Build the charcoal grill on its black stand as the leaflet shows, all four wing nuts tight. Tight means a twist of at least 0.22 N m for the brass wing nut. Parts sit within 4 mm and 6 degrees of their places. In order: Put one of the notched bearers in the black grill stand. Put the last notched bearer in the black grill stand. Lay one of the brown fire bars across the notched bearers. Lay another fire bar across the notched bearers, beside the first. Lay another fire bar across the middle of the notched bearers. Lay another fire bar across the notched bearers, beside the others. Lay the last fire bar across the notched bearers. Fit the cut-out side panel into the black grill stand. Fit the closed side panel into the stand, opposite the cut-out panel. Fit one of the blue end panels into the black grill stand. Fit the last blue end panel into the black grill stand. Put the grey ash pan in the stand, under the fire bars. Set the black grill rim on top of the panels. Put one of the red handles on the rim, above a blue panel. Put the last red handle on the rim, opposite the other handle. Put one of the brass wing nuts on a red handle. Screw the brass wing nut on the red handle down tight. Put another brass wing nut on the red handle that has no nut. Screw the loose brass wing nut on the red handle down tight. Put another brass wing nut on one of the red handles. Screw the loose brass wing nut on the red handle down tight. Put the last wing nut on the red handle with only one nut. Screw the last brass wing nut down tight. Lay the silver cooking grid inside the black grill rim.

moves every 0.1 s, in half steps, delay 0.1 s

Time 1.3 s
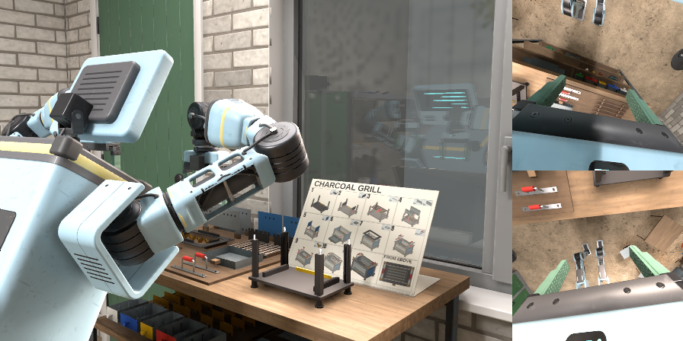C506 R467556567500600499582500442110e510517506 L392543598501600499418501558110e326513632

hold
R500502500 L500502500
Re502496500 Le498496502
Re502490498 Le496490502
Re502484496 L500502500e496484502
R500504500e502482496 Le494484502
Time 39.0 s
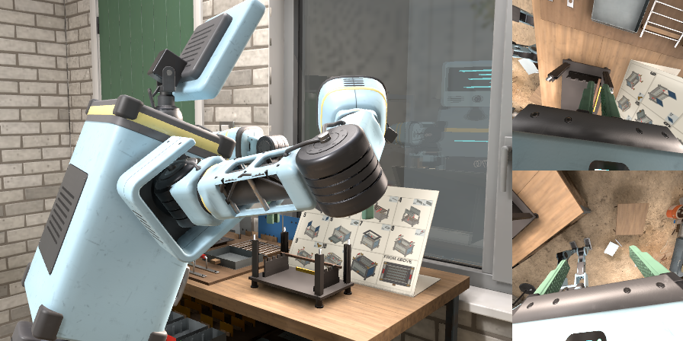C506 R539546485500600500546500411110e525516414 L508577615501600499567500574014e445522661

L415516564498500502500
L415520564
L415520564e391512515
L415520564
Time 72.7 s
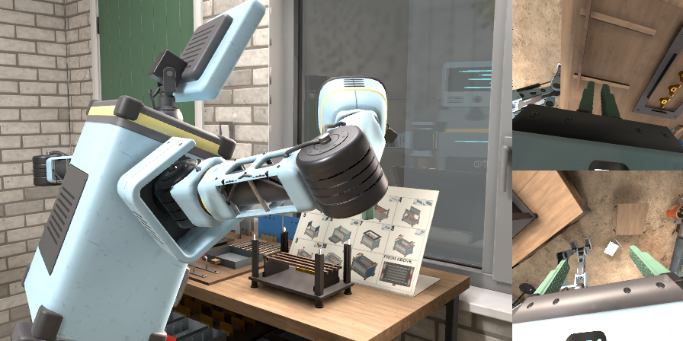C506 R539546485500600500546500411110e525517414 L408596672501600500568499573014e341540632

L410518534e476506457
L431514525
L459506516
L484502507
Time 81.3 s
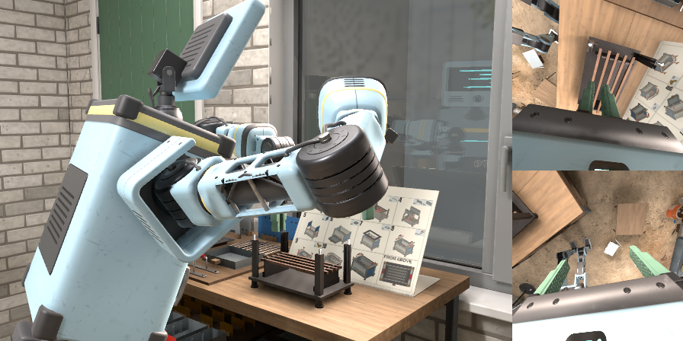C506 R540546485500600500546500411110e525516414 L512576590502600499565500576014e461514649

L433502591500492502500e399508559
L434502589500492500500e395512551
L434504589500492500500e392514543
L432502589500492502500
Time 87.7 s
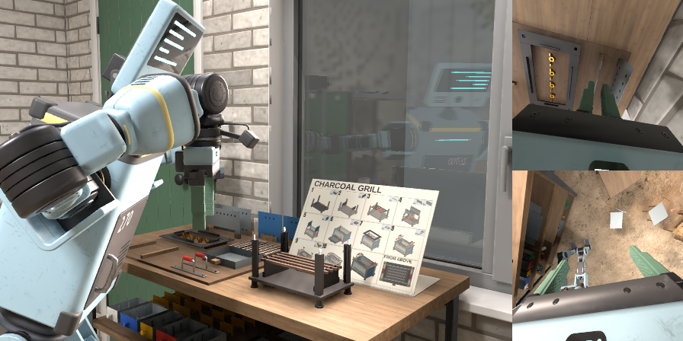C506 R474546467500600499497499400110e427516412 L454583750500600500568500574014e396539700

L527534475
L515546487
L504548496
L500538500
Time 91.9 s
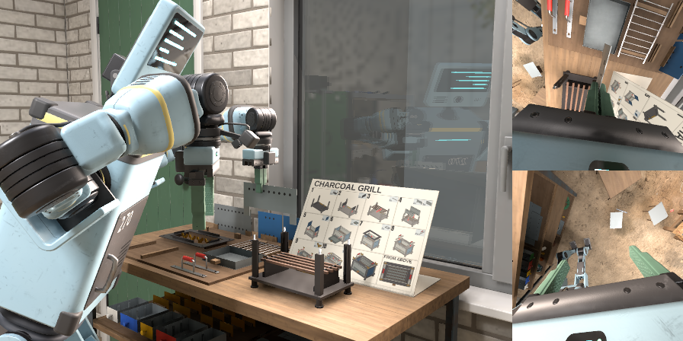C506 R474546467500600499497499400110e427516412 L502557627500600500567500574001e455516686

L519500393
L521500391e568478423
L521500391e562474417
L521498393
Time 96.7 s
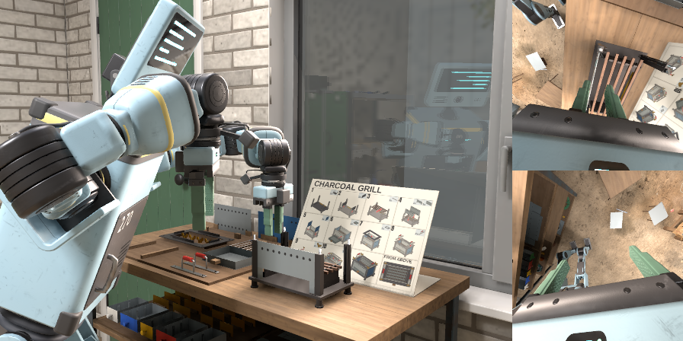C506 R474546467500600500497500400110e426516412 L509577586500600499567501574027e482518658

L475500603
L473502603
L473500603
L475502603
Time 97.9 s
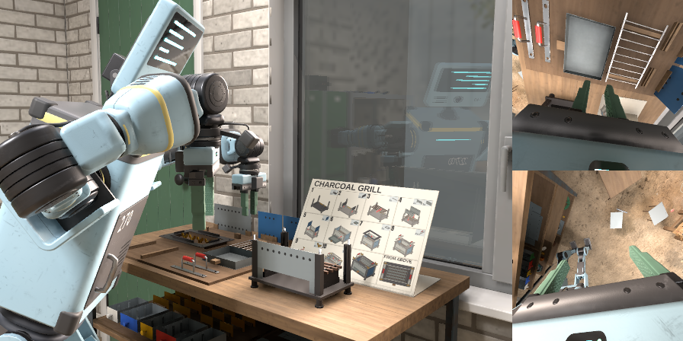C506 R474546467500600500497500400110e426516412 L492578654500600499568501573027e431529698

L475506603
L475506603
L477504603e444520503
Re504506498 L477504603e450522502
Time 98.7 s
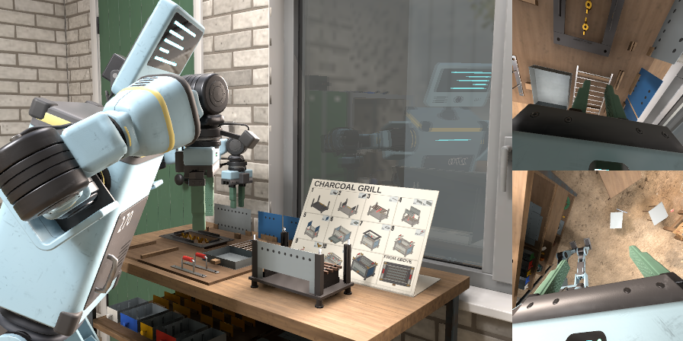C506 R474546467500600500497500400110e427517412 L481580699500600499568501574027e405537701

L475504605
L475504605
L477504605
L477504603
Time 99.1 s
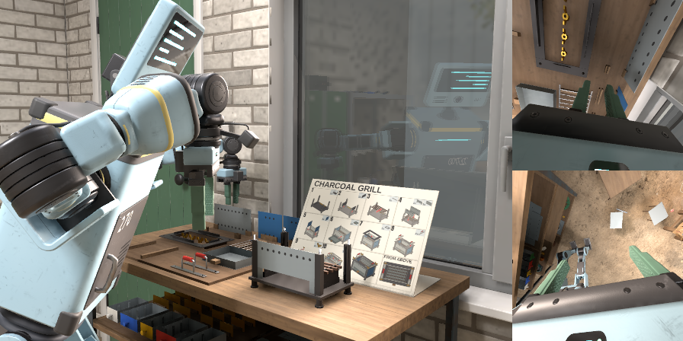C506 R474546467500600500497500400110e426516412 L476581722500600499568501574027e402537701

L477504603
L477504605
L477504605
L479502599504502500500
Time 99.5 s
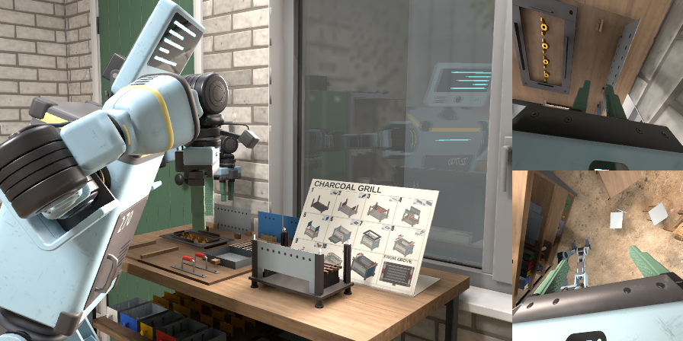C506 R474546467500600500497500400110e426516412 L470582744500600498568501574027e406536701

L484502579
L491500558
L497500530
hold
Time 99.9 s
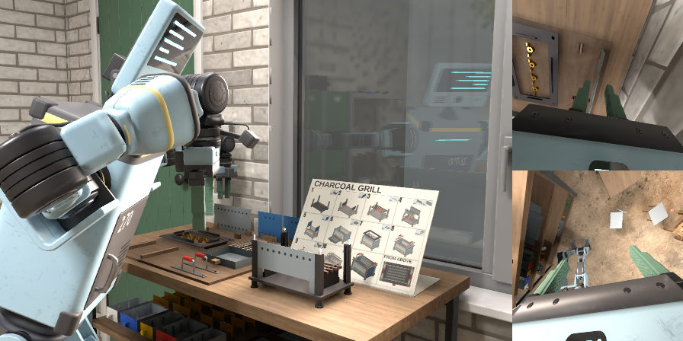C506 R474546467500600500497500400110e426516412 L466583760500600499568501573027e416533701

hold
hold
L510514491500498500500
L521530481500496500500
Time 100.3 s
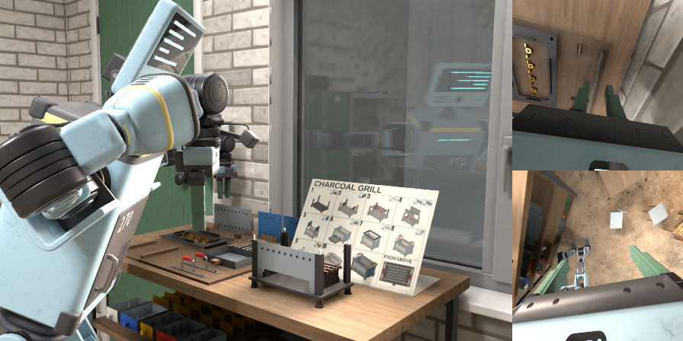C506 R474546467500600500497500400110e426516412 L467583760500600500568500573027e417533701

L517542485
L506546492
L502544498
L500536500
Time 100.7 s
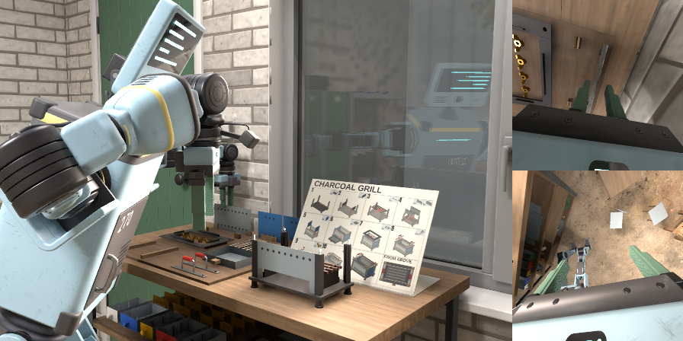C506 R474546467500600500497500400110e427516412 L470592757500600500567500574027e416534701

L500520500
hold
hold
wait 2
L500500500500500500472
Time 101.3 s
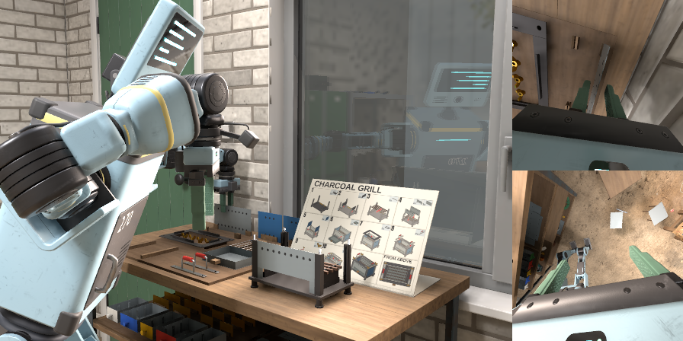C506 R474546467500600500497500400110e426516412 L470596757500600500567500574027e417534701

hold
hold
hold
L502500502
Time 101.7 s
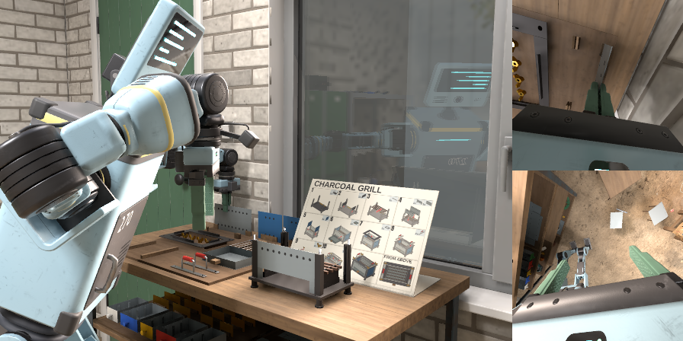C506 R474546467500600500497500400110e426516412 L469596757500600500567501574002e417534701

hold
L502484502
L502456502
L503438486
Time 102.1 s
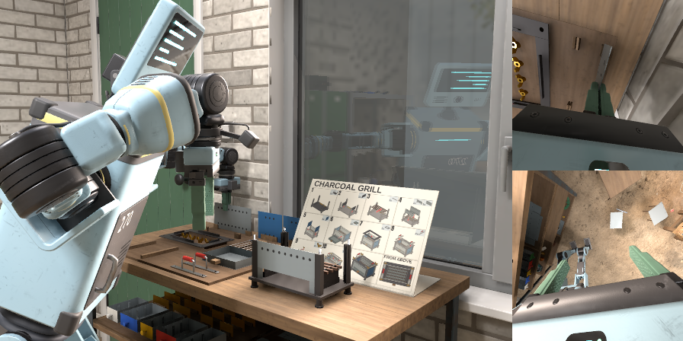C506 R474546467500600499497499400110e427516412 L469593757499600499568501574002e417534701

L502434458
L498446428
L497468406
L497484394e440514497
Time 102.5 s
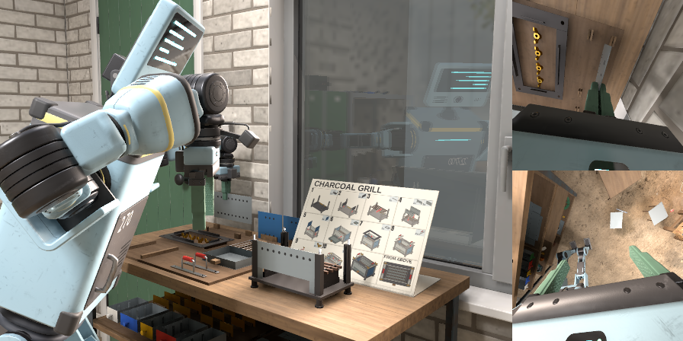C506 R474546467500600499497499400110e427516412 L469581746500600501567499574002e408534701

L500488388e448516493
L506488384
L512488384
L520488387
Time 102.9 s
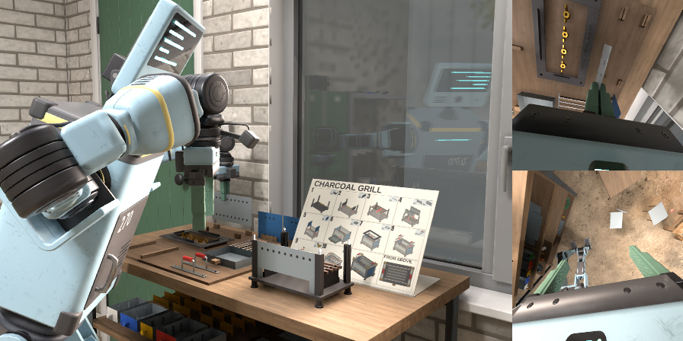C506 R474546467500600499497499400110e427516412 L470578722500600501567499574002e397536700

L528486389
L535486392e530500505
L543488394
L549486398
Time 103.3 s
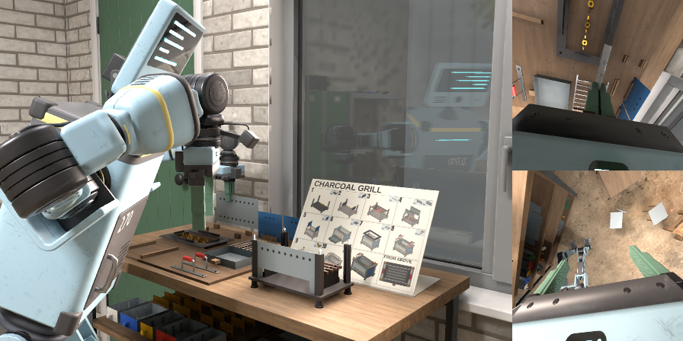C506 R474546467500600499497499400110e427516412 L476576699500600501567499574002e399536700

L553486400
L555486403
L559486403
L561486405
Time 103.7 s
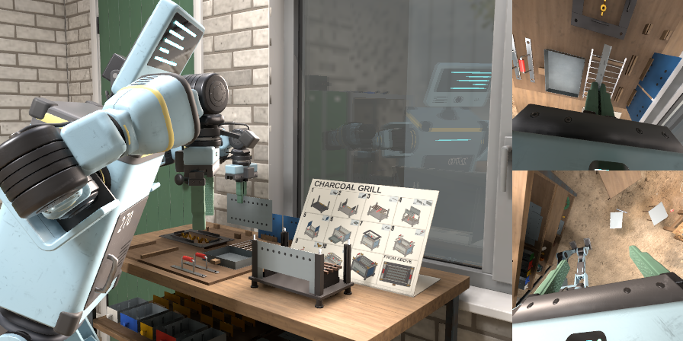C506 R474546467500600499497499400110e427516412 L488573678500600501567500574002e413533701

L561486407
L561482409e593480479
L561478409e594474471
L561472409500500498500e594472463
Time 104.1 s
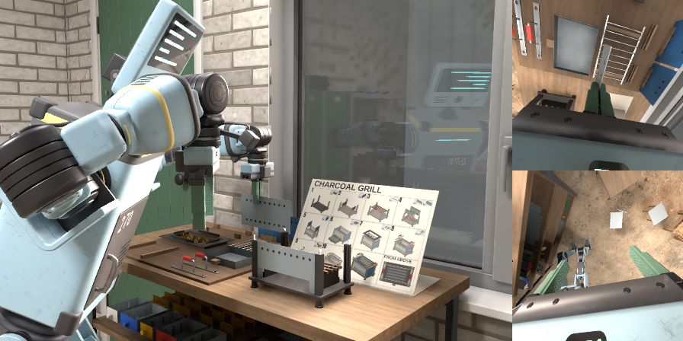C506 R474546467500600499497499400110e427516412 L501570657499600500567500574002e433529698

L560468411e590472456
L558466411
L556462411
L556466411
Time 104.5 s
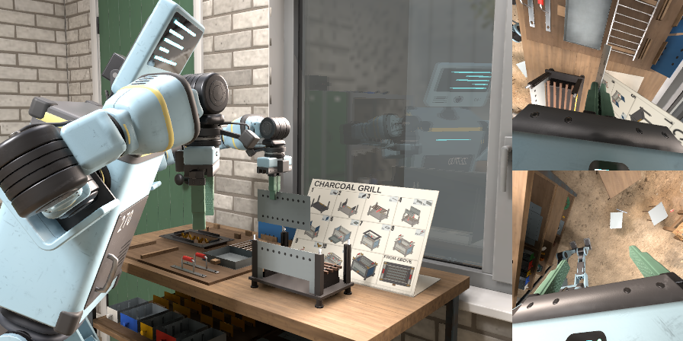C506 R474546467500600499497499400110e426516412 L514563638500600500567500574002e453523688

L557468409
L555474405500500498500e572474425
L553484402e566476421
L546494412e556482425
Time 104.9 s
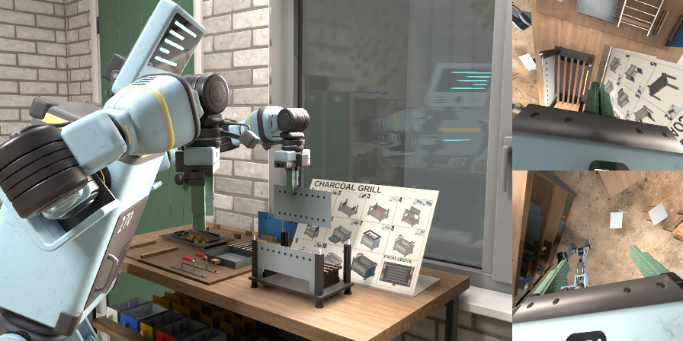C506 R474546467500600499497499400110e427516412 L526557617500600500567500574002e471518673

L535502432
L522508457500500498500
L509506482
hold
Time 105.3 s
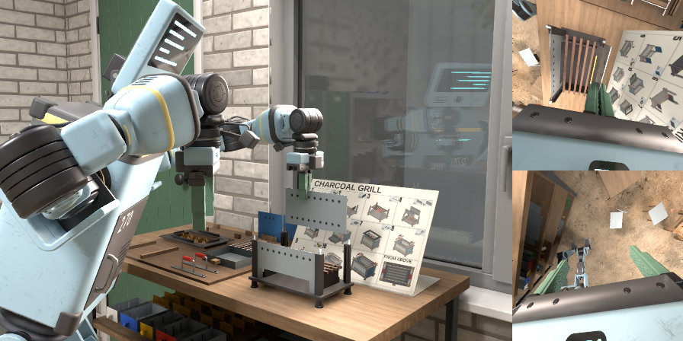C506 R474546467500600499497499400110e427516412 L532558604500600500567500574002e480516660

hold
hold
L500508498496500498500
L498516498492500496500
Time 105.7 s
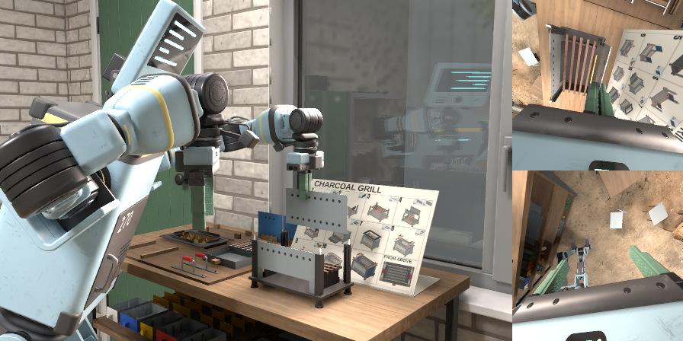C506 R474546467500600500497500400110e427516412 L532558604500600500567500574002e480516660

L498520502492500494500
L498520504494500494500
L498522502
L498522502498500498500
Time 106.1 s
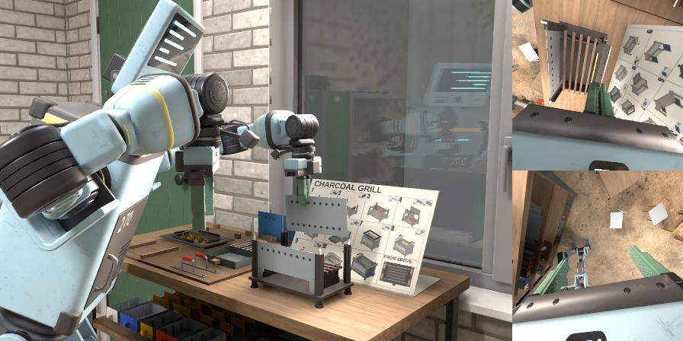C506 R474546467500600500497500400110e427516412 L532563604504600495567501574002e478519664

L496514502
L494506504
L498508502502500504500
L502514500504500506500
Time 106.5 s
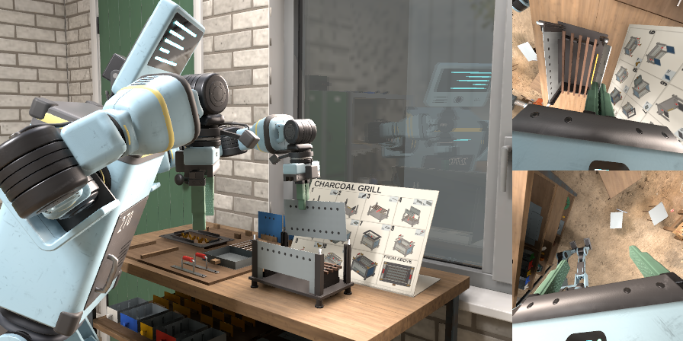C506 R474546467500600500497500400110e427516412 L531565605505600495567501574002e478520665

L502512498504500504500
hold
hold
hold
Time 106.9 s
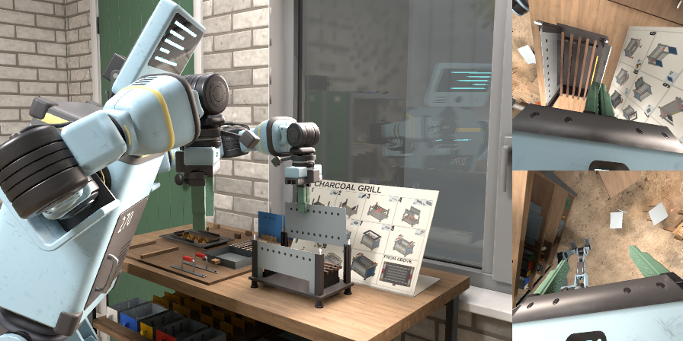C506 R474546467500600500497500400110e427516412 L532568605502600497567501574002e479521664

L502520498504500502500
L504542496506500506500
L504562496
L502568498e504524498
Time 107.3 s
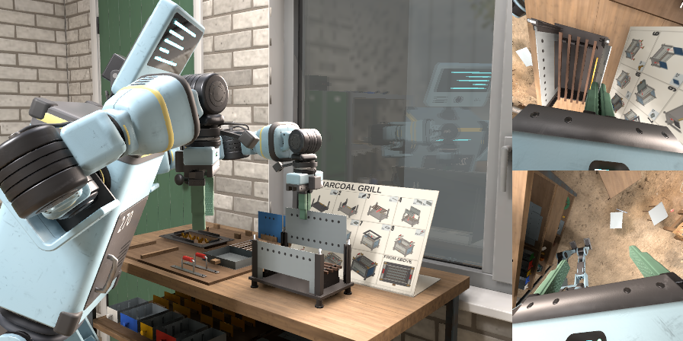C506 R474546467500600500497500400110e426516412 L532574604500600499567501574002e480523662

L500570500
L500562500
L498548500
L500530500
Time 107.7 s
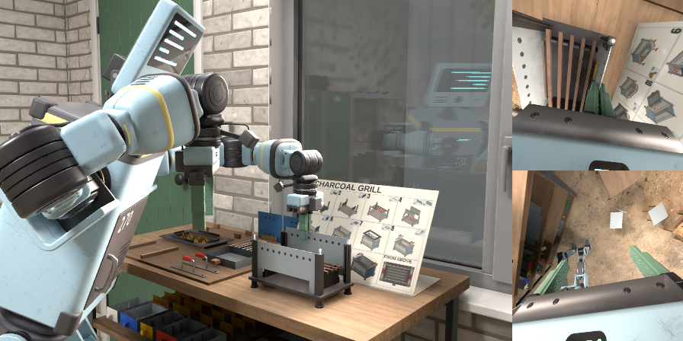C506 R474546467500600499497499400110e427516412 L532588604500600499567501574002e481529662

L500514500500502500500
hold
hold
L500502500500500500526
hold
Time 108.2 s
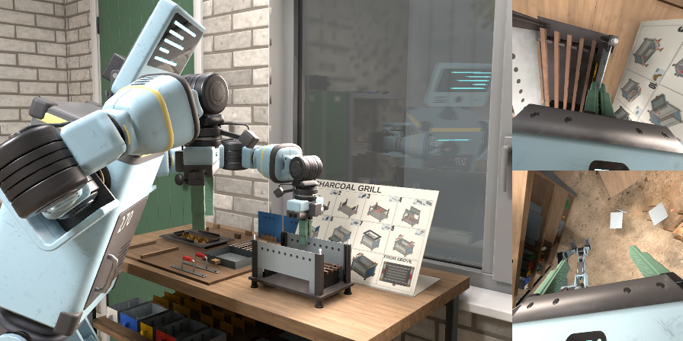C506 R474546467500600500497500400110e427516412 L533591604500600499568501574002e481531662

hold
hold
L500496500
L500474500
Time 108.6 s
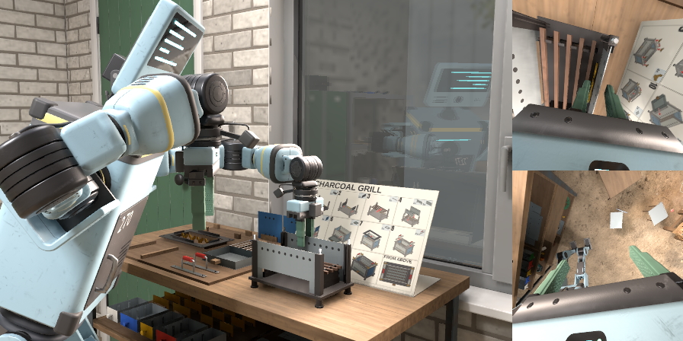C506 R474546467500600500497500400110e427516412 L533591604500600499567501574028e481531662

L498448502
L489432517
L476434537e476466531
L461460562e455478558
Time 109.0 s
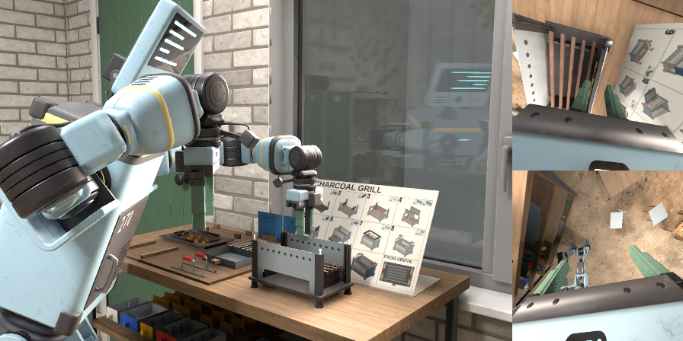C506 R474546467500600500497500400110e426516412 L532582605500600499568501574028e480527664

L448488584e440498573
L443504593e430508577
L445502593e424508572
L451504594e423508564
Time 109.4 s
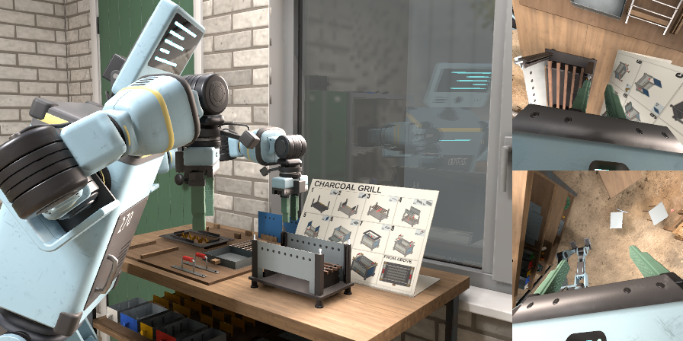C506 R474546467500600500497500400110e427516412 L522577622500600499568500574028e468525678

L457508598e423512556
L471506601e428510546
L483512605e436512537
L499510606e451510526
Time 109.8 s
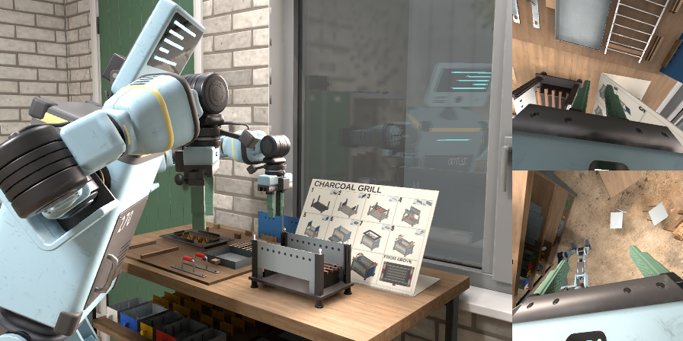C506 R474546467500600500497500400110e426516412 L513578643501600499568500574028e451528690

L513510607e465506516
L527510603
L539510600
L549510595
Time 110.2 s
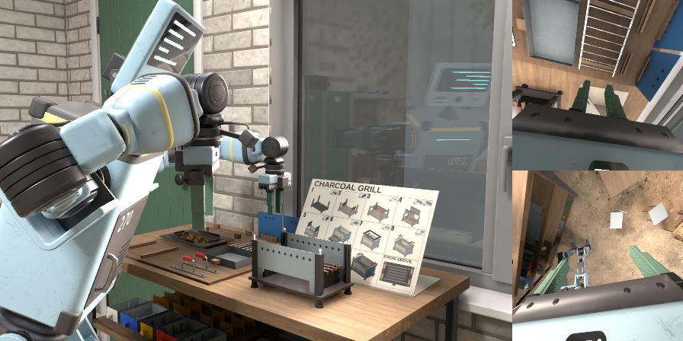C506 R474546467500600500497500400110e426516412 L515580666500600499568500574028e443529694

L557508593
L560508591
L556506585
L547504568e545494474
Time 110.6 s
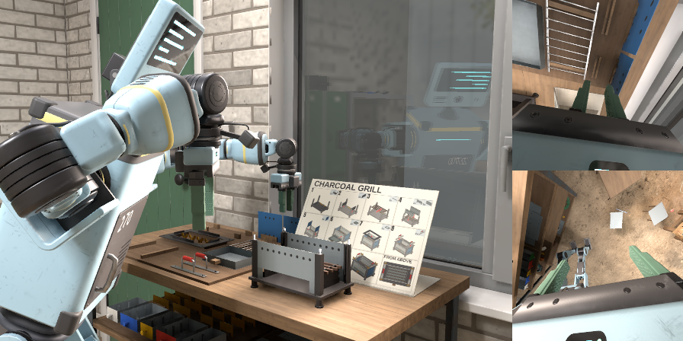C506 R474546467500600499497500400110e426516412 L526582687500600499568501574028e449530692

L534504548
L519500525
hold
hold
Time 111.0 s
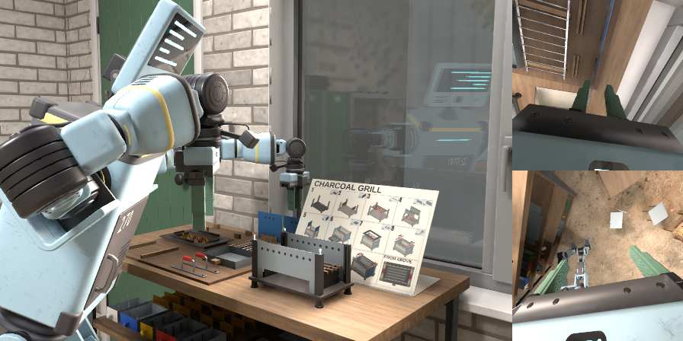C506 R474546467500600500497500400110e426516412 L533583698500600499568501574028e456530687

L502500498502500500500
hold
L502502498
L507512486
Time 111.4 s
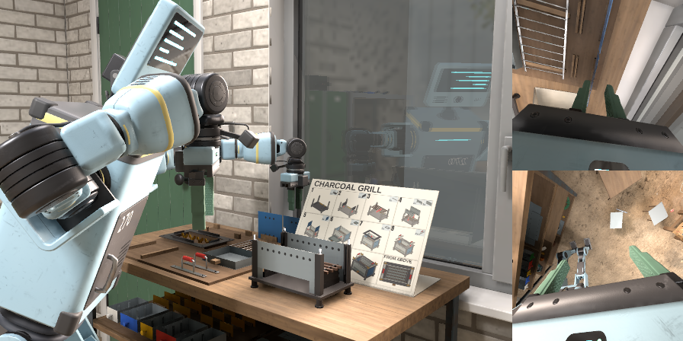C506 R474546467500600500497500400110e426516412 L533583698500600500568500574028e457529687

L511526477
L511540481
L506546490
L502542498
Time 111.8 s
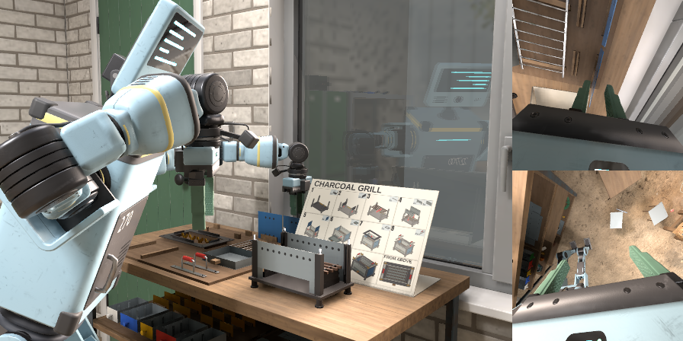C506 R474546467500600500497500400110e426516412 L535588694500600500568500574028e458531686

L500534500
L500520500
hold
hold
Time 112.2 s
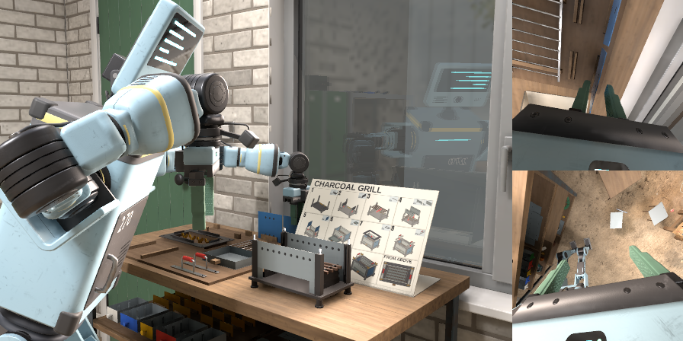C506 R474546467500600499497499400110e426516412 L535596694500600500568500574028e459534686

L500500500502500500472
hold
L500500500500500500500
hold
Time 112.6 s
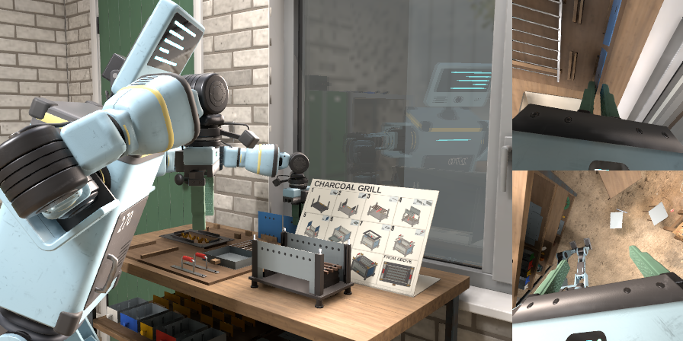C506 R474546467500600500497500400110e426516412 L535596694500600501567500574005e459534686

L500494502
L502472504
L504446504
L504424502e500468500
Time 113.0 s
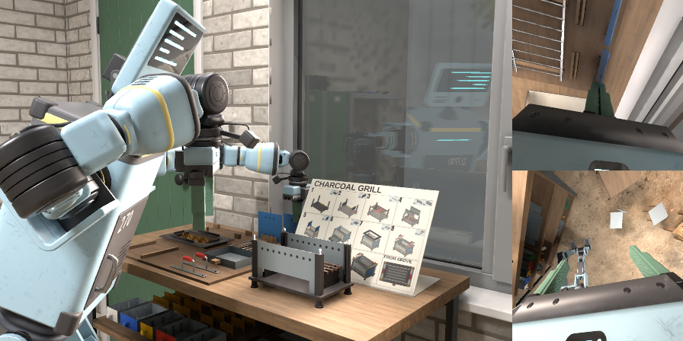C506 R474546467500600499497499400110e427516412 L535592694499600500568501573001e458534686

L502414502e498464500
L500410500e500466498
L496414494500502500500e498472498
L484426465500510500500e484476507
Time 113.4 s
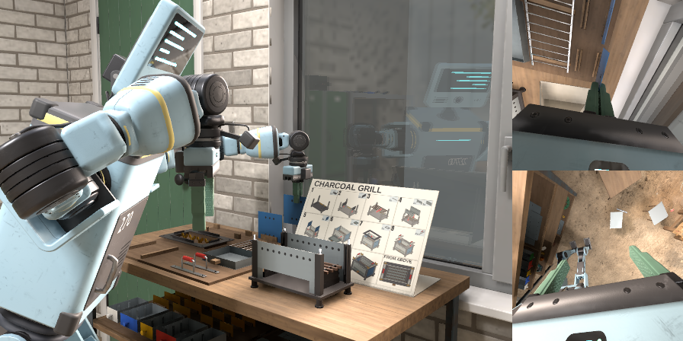C506 R474546467500600500497500400110e427517412 L535574694500600500568500574001e458527686

L465448436500520500500e471484519
L454466418500528500500
L451482407500530500500
L451488403500532502500
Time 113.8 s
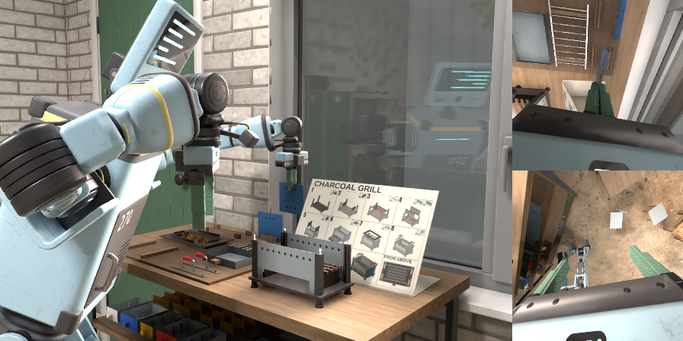C506 R474546467500600499497499400110e426516412 L527563680500600501579499562001e453523689

L453486402498534502500
L457484402498534502500
L461486398498534502500e506488496
L469484396498534502500
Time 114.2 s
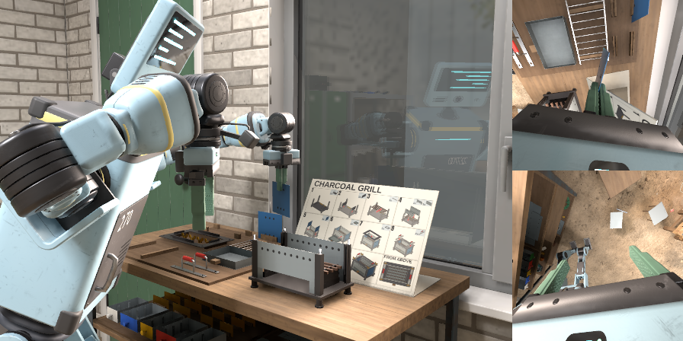C506 R474546467500600499497500400110e426516412 L518560659501600501591499541001e449524691

L475484395500536500500
L483486393500536500500
L489494393498536502500
L501496396498538502500e554480457
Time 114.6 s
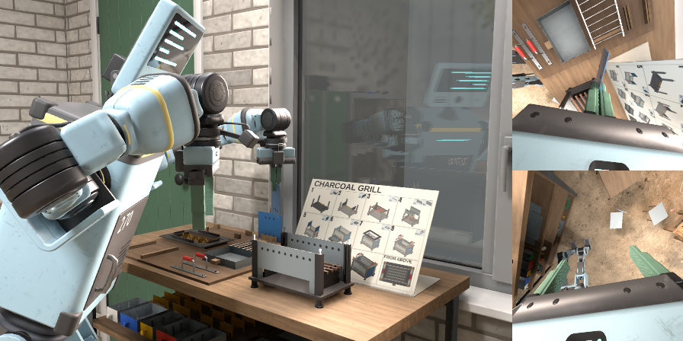C506 R474546467500600499497499400110e427516412 L513557637501600501599499516001e455521687

L511498396500538502500
L523498399500536500500
L533500400500536500500
L543500402500536500500
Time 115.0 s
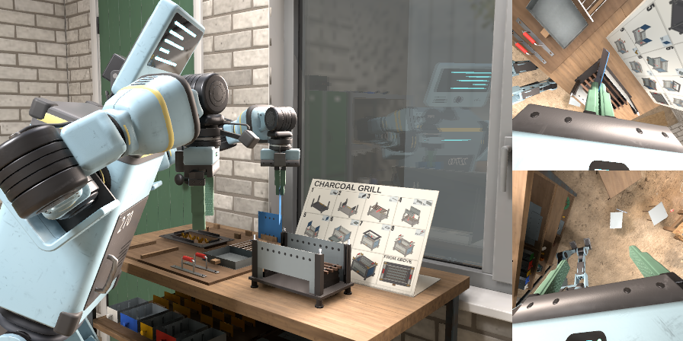C506 R474546467500600499497499400110e427516412 L516557614500600501599500488001e468517676

L549500404498536500500e558490419
L555500407498534500500e552490414
L558498411500532498500e549492408
L564500413500532498500e543496404
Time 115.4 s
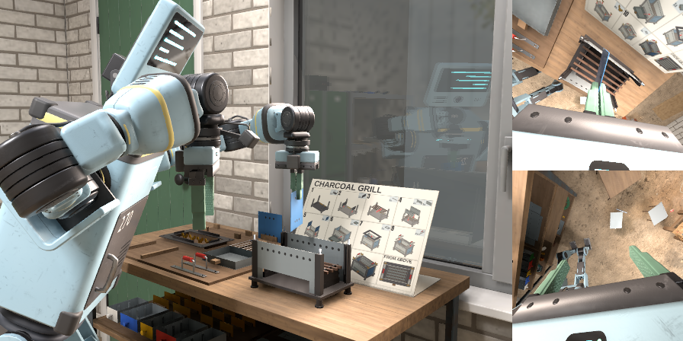C506 R474546467500600499497499400110e427516412 L527557593499600500593500462001e481515658

L568498415500532498500
L570498419500532498500
L568500423500530498500
L555502439500524498500
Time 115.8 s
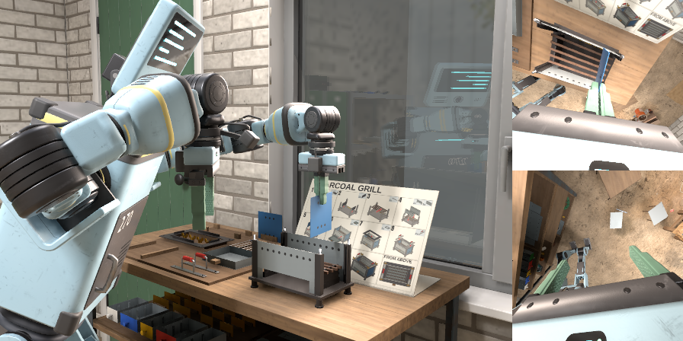C506 R474546467500600499497499400110e427516412 L541557575500600500581500441001e490515635

L538506458500516498500
L521506481500508498500
L508502496
hold
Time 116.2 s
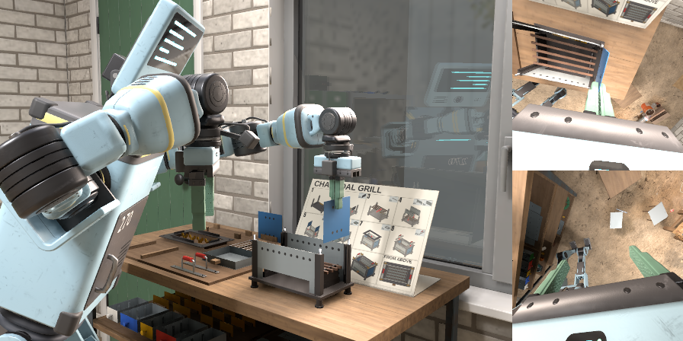C506 R474546467500600499497499400110e427516412 L548558567500600500574500433001e492516619

hold
hold
hold
L502498500
hold
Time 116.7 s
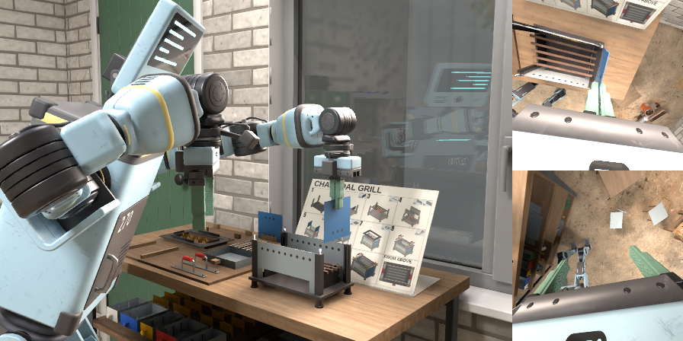C506 R474546467500600500497500400110e426516412 L548558567500600500574500433001e492516619

hold
hold
L496506500496500506500
L492512500489502511500
L496520504487502513500
